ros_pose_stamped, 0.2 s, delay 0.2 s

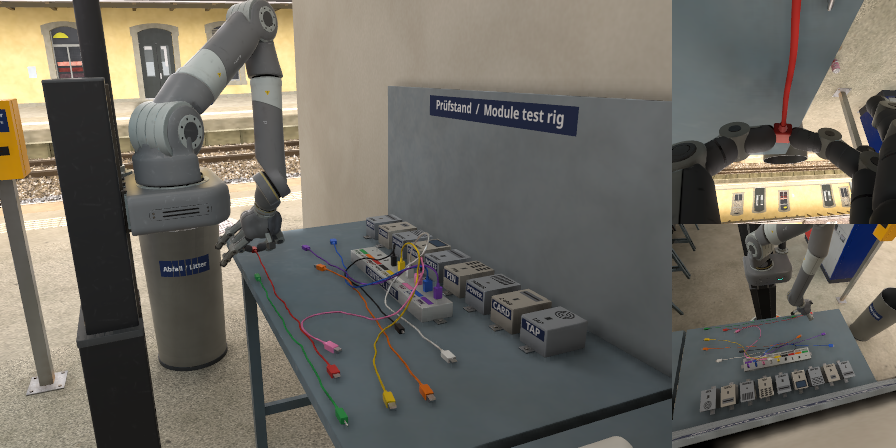R 288 310 44, -9 59 -81, -100 -3 8, 12, tips 0 -20 156, 30 92 177, 0 15 159, -30 96 176. Base. Camera -35 -1163 554, 35 89 -28, 93 -38 -3
pose: {position: {x: 0.2878, y: 0.3102, z: 0.0439}, orientation: {x: -0.674, y: 0.670, z: 0.250, w: 0.187}}
gripper: {position: 0.0116}
thumb: {thumb_x: 0.0000, thumb_y: -0.0199, thumb_z: 0.1562}
index: {index_x: 0.0303, index_y: 0.0923, index_z: 0.1773}
middle: {middle_x: 0.0000, middle_y: 0.0151, middle_z: 0.1585}
ring: {ring_x: -0.0303, ring_y: 0.0962, ring_z: 0.1760}
base: {forward: 0.0000, left: 0.0000, turn_left: 0.000}

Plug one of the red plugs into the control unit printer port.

pose: {position: {x: 0.3090, y: 0.3023, z: 0.0693}, orientation: {x: -0.684, y: 0.680, z: 0.216, w: 0.152}}
gripper: {position: 0.0000}
thumb: {thumb_x: 0.0000, thumb_y: -0.0089, thumb_z: 0.1517}
index: {index_x: 0.0303, index_y: 0.0935, index_z: 0.1761}
middle: {middle_x: 0.0000, middle_y: -0.0024, middle_z: 0.1496}
ring: {ring_x: -0.0303, ring_y: 0.0936, ring_z: 0.1764}
